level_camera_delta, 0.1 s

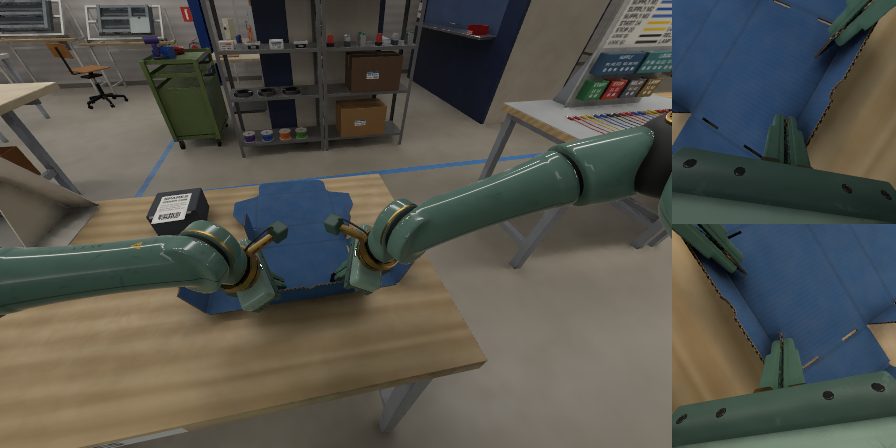R 12 430 318, -41 87 28, 16 -23 96, 2. L -115 432 296, 26 88 40, 48 24 -84, 3. Base. Head -11 42. Camera 1347, 0 67 74, 100 0 0

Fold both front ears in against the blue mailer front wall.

R502506494501486496498 L501498492499516501497 E500500
